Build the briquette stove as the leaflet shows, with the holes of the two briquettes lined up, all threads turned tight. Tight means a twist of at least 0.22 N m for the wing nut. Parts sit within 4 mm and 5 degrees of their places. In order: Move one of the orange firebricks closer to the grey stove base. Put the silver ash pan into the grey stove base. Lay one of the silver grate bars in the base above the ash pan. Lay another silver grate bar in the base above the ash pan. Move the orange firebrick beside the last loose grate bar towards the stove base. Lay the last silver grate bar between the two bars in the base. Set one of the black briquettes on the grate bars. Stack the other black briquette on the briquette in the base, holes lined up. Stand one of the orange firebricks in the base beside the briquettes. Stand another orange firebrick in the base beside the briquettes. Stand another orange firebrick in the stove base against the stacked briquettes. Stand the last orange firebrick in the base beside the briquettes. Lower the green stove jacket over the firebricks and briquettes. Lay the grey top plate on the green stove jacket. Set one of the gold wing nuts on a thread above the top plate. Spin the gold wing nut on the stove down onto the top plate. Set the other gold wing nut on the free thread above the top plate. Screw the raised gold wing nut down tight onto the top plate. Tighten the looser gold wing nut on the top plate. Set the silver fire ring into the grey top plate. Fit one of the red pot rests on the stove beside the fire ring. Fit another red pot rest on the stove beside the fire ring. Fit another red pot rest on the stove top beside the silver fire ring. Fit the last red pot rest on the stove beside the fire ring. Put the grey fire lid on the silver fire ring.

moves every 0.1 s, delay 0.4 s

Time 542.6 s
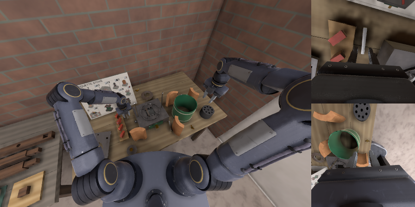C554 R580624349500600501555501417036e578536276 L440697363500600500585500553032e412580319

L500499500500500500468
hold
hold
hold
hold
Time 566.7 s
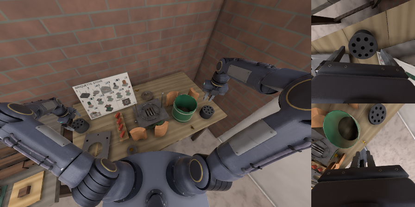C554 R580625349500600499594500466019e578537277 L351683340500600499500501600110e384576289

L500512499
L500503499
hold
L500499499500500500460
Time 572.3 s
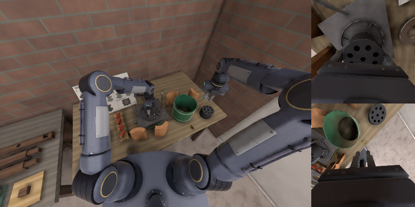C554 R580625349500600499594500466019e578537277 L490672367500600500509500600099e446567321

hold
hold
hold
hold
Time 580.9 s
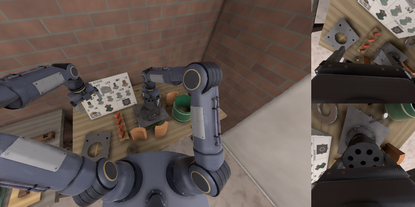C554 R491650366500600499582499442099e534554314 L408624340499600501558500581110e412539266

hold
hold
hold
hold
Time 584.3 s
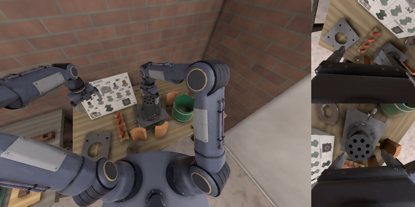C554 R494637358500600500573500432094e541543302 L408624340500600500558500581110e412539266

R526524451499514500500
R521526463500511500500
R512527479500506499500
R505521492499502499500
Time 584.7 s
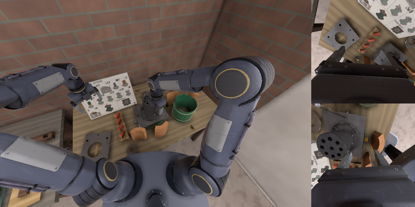C554 R504640339500600501558501419070e548537292 L408624340500600500558500581110e412539267

R501511498
R500503499
hold
hold
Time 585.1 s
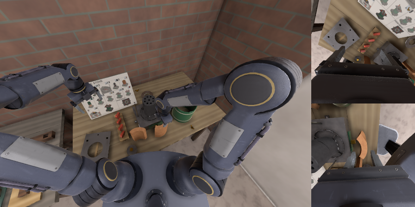C554 R512653323500600500544500410046e549535288 L408624340499600501558500581110e412539267

hold
hold
hold
hold
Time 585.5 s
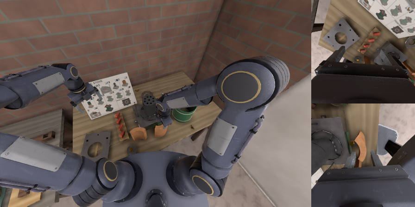C554 R512655323500600500544500410046e548535289 L408624340499600501558500581110e412539266

R500500500
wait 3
R501508499
R501516499
R501520500500499501500
R501518500
R501510499
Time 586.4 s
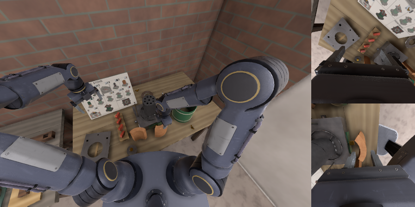C554 R512656323500600500544500410046e547536290 L408624340499600501558500581110e412539267

R500503499501500500500
hold
R501499500500500500460
R501499500500500500460
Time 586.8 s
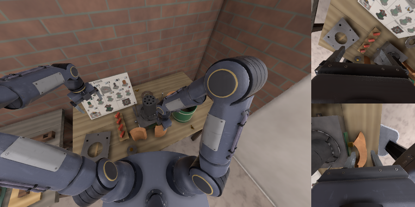C554 R513663323500600499544500410046e544538294 L408624340499600501558500581110e412539266

R500500499500500500460
R500500499500500500461
hold
hold
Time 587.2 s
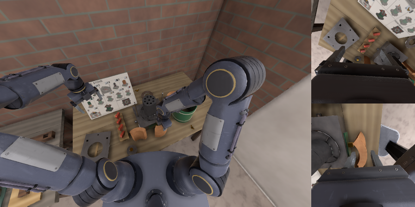C554 R513663323500600500544500410039e543538295 L408624340499600501558500581110e412539266

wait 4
R501487499
R500472501
R493460511
R487453521501501501500
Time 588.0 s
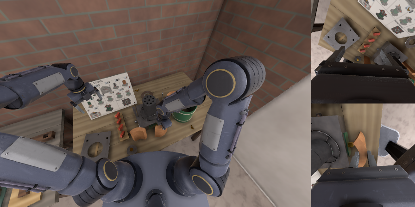C554 R513663323500600500545500410024e543538295 L408624340499600501558500581110e412539267

R480457534501502501500
R475465543
R475475545501501500500
R478481540
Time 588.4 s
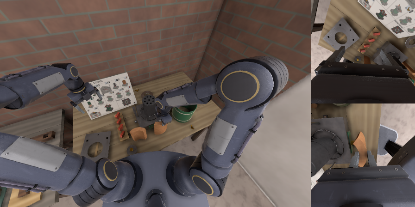C554 R511651326500600499544499410024e548535289 L408624340499600501558500581110e412539267

R484496527501501501500
R492511513
R498511505
R500504502
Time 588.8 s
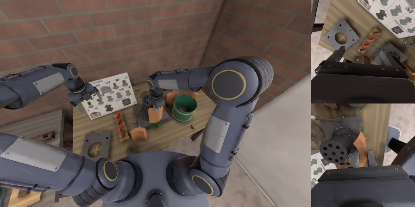C554 R501637344500600499542499409024e545537292 L408624340499600501558500581110e412539266

R500500500
hold
hold
hold
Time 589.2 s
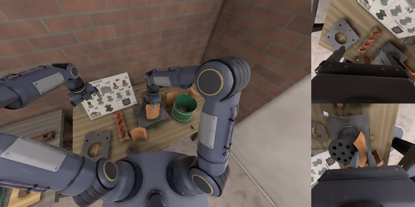C554 R498641350499600500542500409024e540541299 L408624340499600501558500581110e412539266

hold
R499498501501499500500
R498499502
R498501501500499500500
R500504500
R501506499
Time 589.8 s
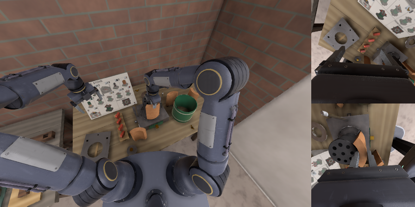C554 R497641351500600500542500409024e539541299 L408624340499600501558500581110e412539266

R501506499
hold
R501499499
hold
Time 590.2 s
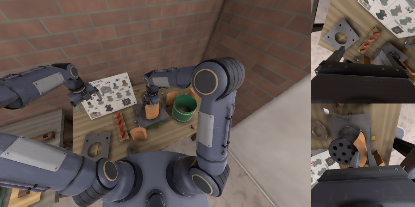C554 R497644351500600500543500410024e538542300 L408624340499600501558500581110e412539266

R500498499
hold
hold
R500500499500500500510
R500500499500500500507
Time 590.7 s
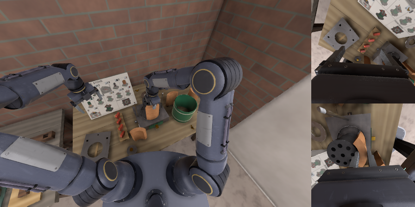C554 R497645351500600500543500410024e538543301 L408624340499600501558500581110e412539266

hold
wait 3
R501493499 L506501497500506500460
R501480499 L515505494500515500460
R511470499500498500500e518491489 L526509491500526500460
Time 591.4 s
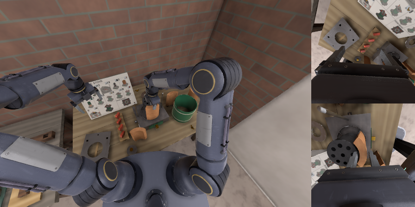C554 R497645352500600500543500410034e538543301 L408624340499600501558500581110e412539266

R529467498500496500500 L535512488500536500460
R547472498500495500500 L542515486500543500460
R556481497500494500500 L544516484500545499467
R560489498500494500500 L543516484499546499500e498502503
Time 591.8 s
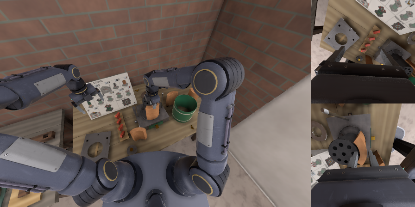C554 R497640352500600500543500410031e541541298 L413626339500600500570500571100e413538266

R561493499500495500500 L543516485499546500500e497503507
R561495498500496499500 L543516485500545500500e498503511
R561495498500495499500 L543516484500545499500e498504515
R561495498500495499500 L542516485500545499500e498506520
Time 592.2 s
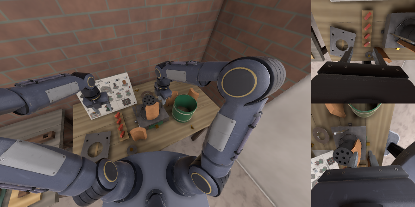C554 R518629351499600500551501414031e557536290 L430633333500600500599500514047e413538266

R561495498500495500500 L543516486500545500500
R561495498500495500500 L543516485500545500500
R558495499500495499500 L541516485500543499500
R552496499500496499500 L534520487500536499500
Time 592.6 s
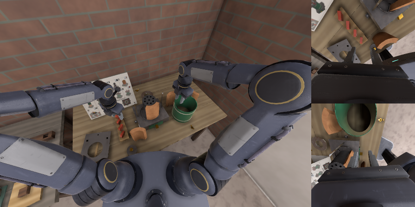C554 R544627350500600501557501418031e568535282 L449640326500600499585499447046e412540272

R541497498500497500500 L521523492500522500500
R528497498500498499500 L511520495500512500500
R511499499500499499500 L504510498
hold
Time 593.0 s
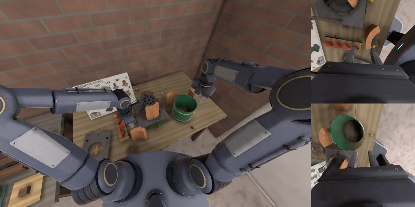C554 R570625350500600501563501422031e574535277 L467647320500600499534499406046e414545286

hold
hold
hold
hold
